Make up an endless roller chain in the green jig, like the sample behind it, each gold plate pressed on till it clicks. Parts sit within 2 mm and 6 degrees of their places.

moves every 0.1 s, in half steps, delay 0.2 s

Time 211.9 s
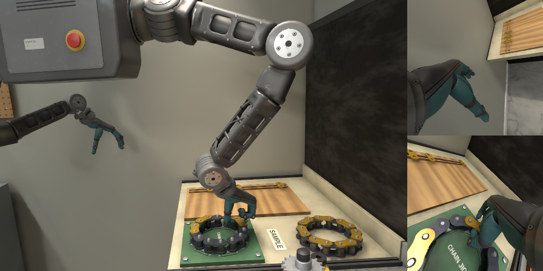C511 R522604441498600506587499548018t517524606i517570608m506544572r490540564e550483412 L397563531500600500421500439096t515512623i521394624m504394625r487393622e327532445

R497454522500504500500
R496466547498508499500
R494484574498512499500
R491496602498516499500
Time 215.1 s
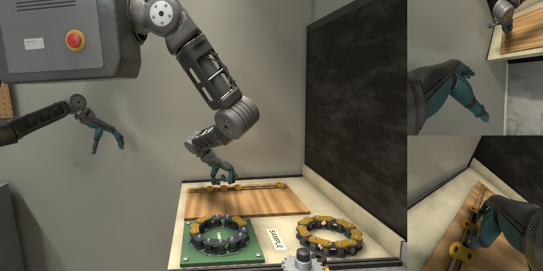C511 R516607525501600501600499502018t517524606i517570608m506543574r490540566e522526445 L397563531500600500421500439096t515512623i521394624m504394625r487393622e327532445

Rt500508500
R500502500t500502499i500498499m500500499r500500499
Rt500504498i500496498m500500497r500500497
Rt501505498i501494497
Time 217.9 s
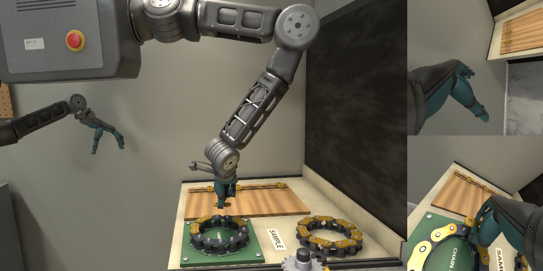C511 R510597452496600501521500598008t518531607i518563608m506545563r490543556e557473423 L397563531500600500421500439096t515512623i521394624m504394625r487393622e327532445

hold
hold
R499500502
hold
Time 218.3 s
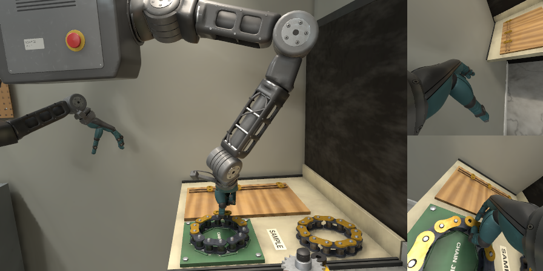C511 R510602451496600500518500598008t518531607i518563608m506545563r490543556e556476421 L397563531500600500421500439096t515512623i521394624m504394625r487393622e327532445

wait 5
R500500500501496503500
R501502498503492503500
R503502497501492503500
R501502498501494503500
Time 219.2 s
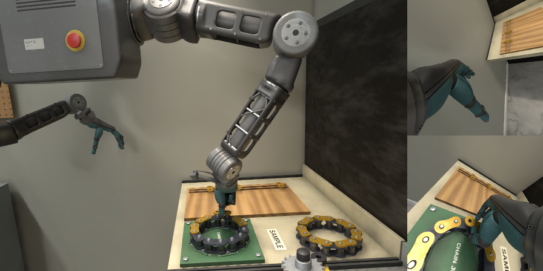C511 R510602451495600501517500599008t518531607i518563608m506545563r490543556e556476421 L397563531500600500421500439096t515512623i521394624m504394625r487393622e327532445

R500502500t499508496
R500504500
R500506500
R500506500
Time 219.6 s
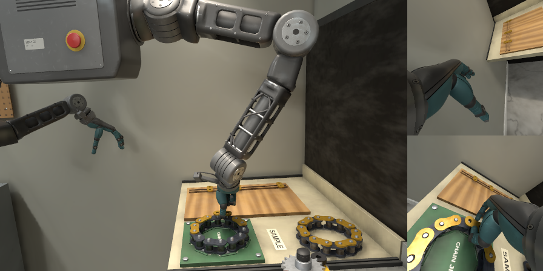C511 R510602451494600502512499599008t518531607i518563608m506545563r490543556e556476421 L397563531500600500421500439096t515512623i521394624m504394625r487393622e327532445

R500506500
R500506500
R500508500
R500510500t501506498i501494497
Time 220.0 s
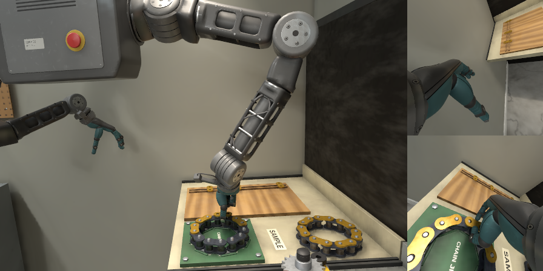C511 R510603451493600502513499599008t517531606i518563608m506545563r490543556e555477420 L397563531500600500421500439096t515512623i521394624m504394625r487393622e327532445

Rt500502500i500498500
Rt500499500i500501500
Rt500496501i500503501
Rt499494500i499505500
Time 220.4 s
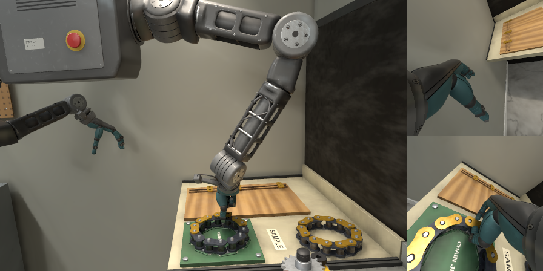C511 R510604451493600502513499599008t517531605i518564607m506545563r490543556e555477420 L397563531500600500421500439096t515512623i521394624m504394625r487393622e327532445

Rt499493501i499506500m500499505r500499504
Rt500496500m500498507r500499505
Ri500502500m500499509r500499505
R500498500t501500500m500500506r500499505
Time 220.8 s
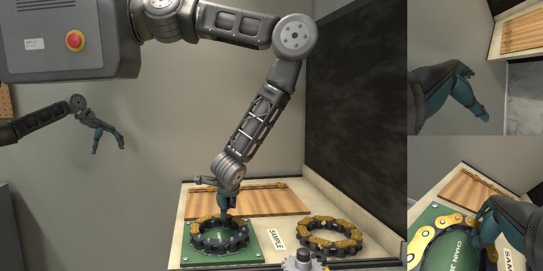C511 R510604451493600502513499599016t516525606i517569608m506544564r490542557e555478420 L397563531500600500421500439096t515512623i521394624m504394625r487393622e327532445

R500488500m500501504r500499505
R500476500
R502462507500504500500
R505456518500510500500m500500501
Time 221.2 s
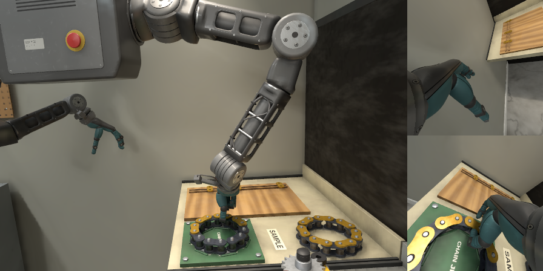C511 R510603451493600502513499599018t517524606i517571608m506543573r490541564e555477420 L397563531500600500421500439096t515512623i521394624m504394625r487393622e327532445

R512466541500522500500
R518482564501536498500
R523494589501548498500
R528500605499558497500
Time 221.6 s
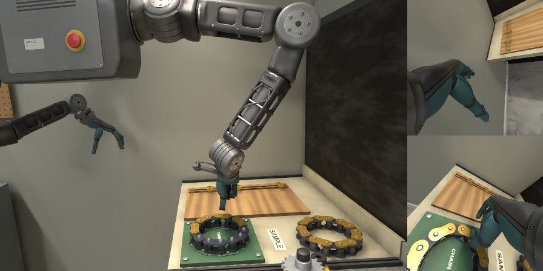C511 R512595455494600502521499598018t517524606i517571608m506544574r490540566e558471424 L397563531500600500421500439096t515512623i521394624m504394625r487393622e327532445

R532500614499562497500
R530500614499564497500
R532500613499564497500
R532500614497564497500e466590517
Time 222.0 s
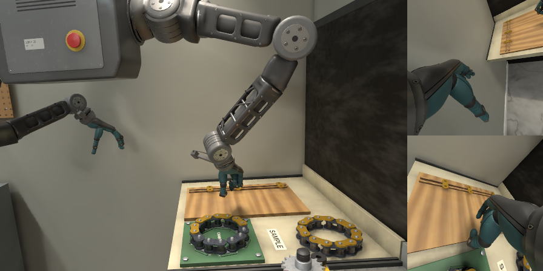C511 R517595477496600504558499582018t517524606i517571608m506544574r490540566e556478424 L397563531500600500421500439096t515512623i521394624m504394625r487393622e327532445

R532500614497564497500
R530500614499562497500
R528502605498558499500
R527502596498552499500
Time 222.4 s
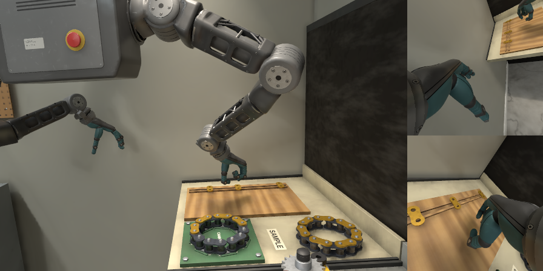C511 R524594502500600503589499546018t517524606i517571608m506544574r490540566e549497427 L397562531500600500421500439096t515512623i521394624m504394625r487393622e327532445

R521506574498540499500
R512514548501528498500e466536548
R507528523501514498500
R504538508
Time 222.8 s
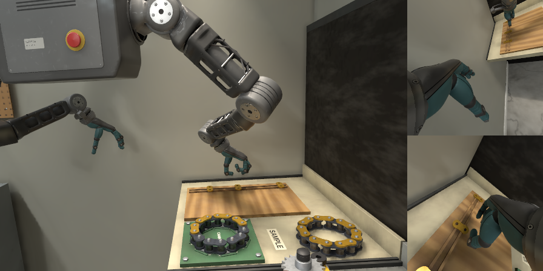C511 R530595522500600501600500509018t517524606i517571608m506544574r490540566e536514439 L397562531500600500421500439096t515512623i521394624m504394625r487393622e327532445

R502534501
R501522498
R500510500
hold
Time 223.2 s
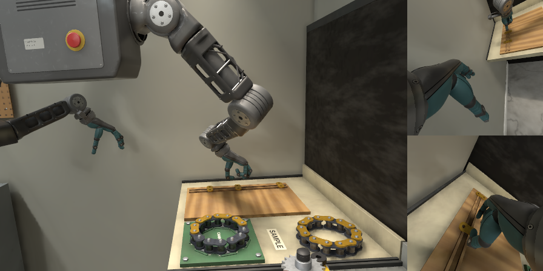C511 R531602525501600501600499503018t517524606i517571608m506544574r490540566e532518444 L397563531500600500421500439096t515512623i521394624m504394625r487393622e327532445

hold
hold
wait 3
R498510499498502499500
R498522499498504499500
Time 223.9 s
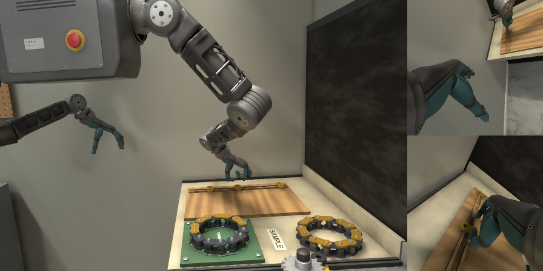C511 R531603525501600502600499503018t517524606i517571608m506544574r490540566e532519444 L397563531500600500421500439096t515512623i521394624m504394625r487393622e327532445

R497528501
R499528502i500499500
R500524500t500503499i500497499m500500499
R500516500t500505500i500495500m499500500
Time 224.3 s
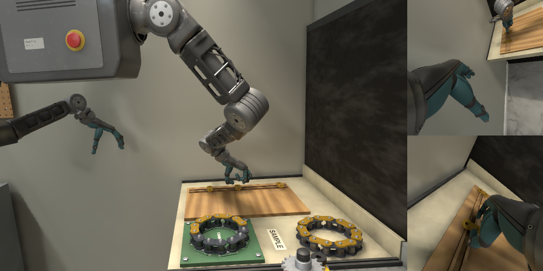C511 R530607525501600501600499501018t517524606i517571608m506544574r490540566e529521445 L397563531500600500421500439096t515512623i521394624m504394625r487393622e327532445

Rt500508500m499500500
Rt500502500i500498500m500500499
R500500500t501501500i501496500m501500500
Rt501506500i501495500
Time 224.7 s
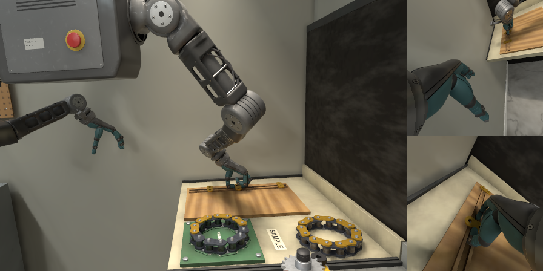C511 R530611525501600501600499501012t517528606i517567608m506543574r490540566e528522446 L397563531500600500421500439096t515512623i521394624m504394625r487393622e327532445

Rt500502500m500500501
Rt500499500i500499500
Rt500500499i500496498m500500499
Rt501504498i501494497m500500497r500500497
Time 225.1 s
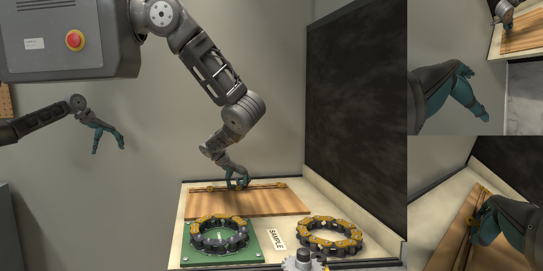C511 R530611525501600501600499501007t518531607i518564608m506543574r490540566e528522446 L397563531500600500421500439096t515512623i521394624m504394625r487393622e327532445

Rt501507497i501493496
R500498500m500500497r500500497
R500488500t500508497i501492497m500500497r500500497
R500472500m500500497
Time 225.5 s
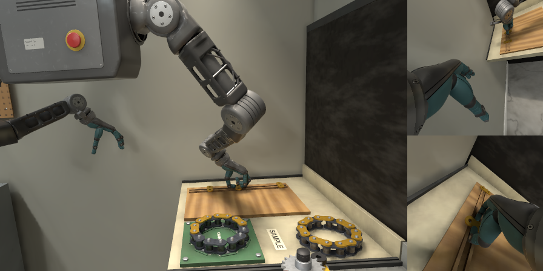C511 R530611525501600501600499501008t518530606i518563608m506543572r490541563e528522446 L397563531500600500421500439096t515512623i521394624m504394625r487393622e327532445

R502448501m500500497r500500497
R499432497m500500497r500500497e531476489
R493438481498496499500
R487456460498490499500m500500497r500501498
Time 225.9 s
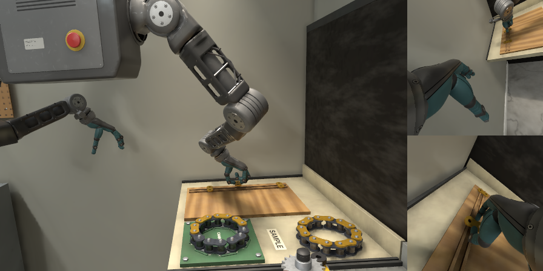C511 R530604525501600501600499501008t518530607i518562608m506543568r490541560e530520444 L397563531500600500421500439096t515512623i521394624m504394625r487393622e327532445

R478478430499482502500
R470492407499476502500
R465500391500474500500m500501498r500501499e541442435
R460500385502472501500e541434443
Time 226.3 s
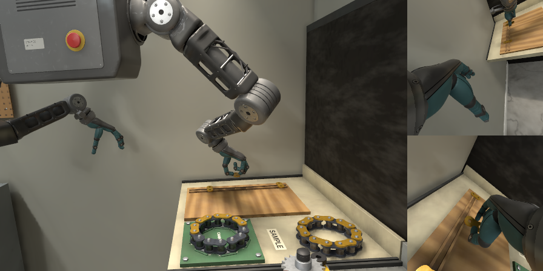C511 R528594517501600501600499509008t518530607i518562608m506544564r490541557e538513436 L397563531500600500421500439096t515512623i521394624m504394625r487393622e327532445

R459500381501470503500e538432451
R460500379499470502500
R462500379500470500500
R461500381502470501500
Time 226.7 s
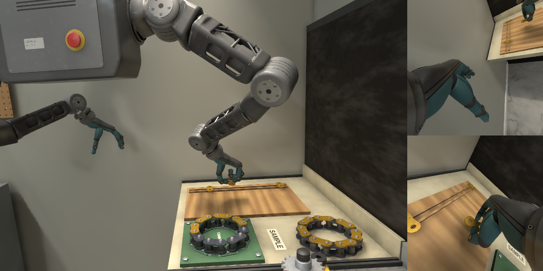C511 R519594492500600502596499529008t518530607i518563608m506545563r490542556e546500424 L397563531500600500421500439096t515512623i521394624m504394625r487393622e327532445

R459500381501470503500
R459500381499470502500
R461500381499470502500
R462502379499470502500
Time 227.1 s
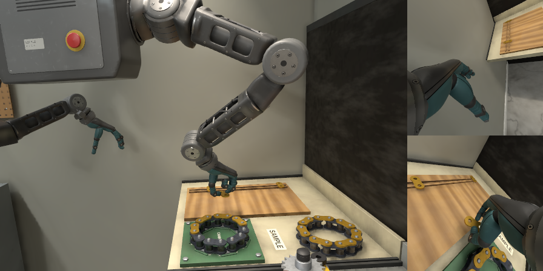C511 R511594466499600503587499550008t518530607i518563608m506545563r490542556e550489417 L397563531500600500421500439096t515512623i521394624m504394625r487393622e327532445

R462502379500470500500
R461500383502470501500e491496474
R465502397501474503500
R472508416499478502500
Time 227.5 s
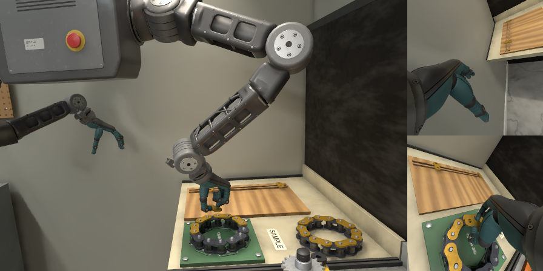C511 R503594440498600502573500568008t518530607i518563608m506545563r490542556e550484411 L397563531500600500421500439096t515512623i521394624m504394625r487393622e327532445

R480522442500486500500
R489534467500492500500
R497532489
R501522498
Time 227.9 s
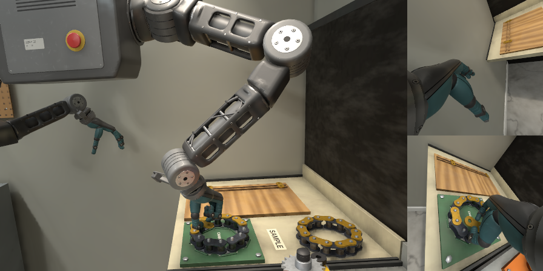C511 R496597421497600503561500579008t518530607i518563608m506545563r490542556e547486406 L397563531500600500421500439096t515512623i521394624m504394625r487393622e327532445

R501512503
hold
R502500501
hold
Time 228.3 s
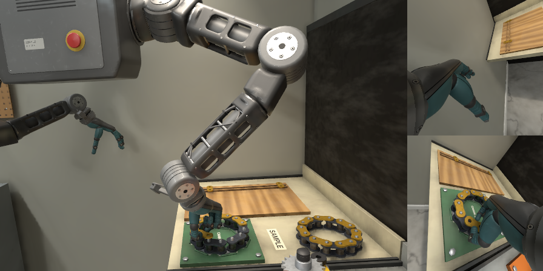C511 R496602420497600502560500580008t518530607i518563608m506545563r490542556e545489404 L397563531500600500421500439096t515512623i521394624m504394625r487393622e327532445

hold
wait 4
R501504498503496503500
R499508497505492504500
R499508497503494503500
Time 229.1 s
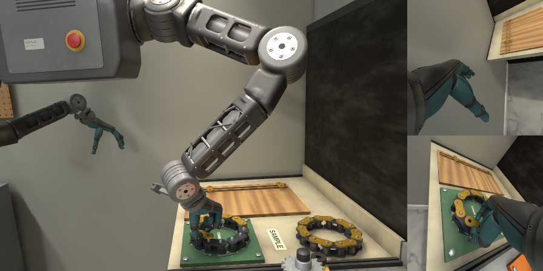C511 R496602420497600502560500580008t518530607i518563608m506545563r490542556e545489404 L397563531500600500421500439096t515512623i521394624m504394625r487393622e327532445

R500506500
R502504501
R500506500
R498506499
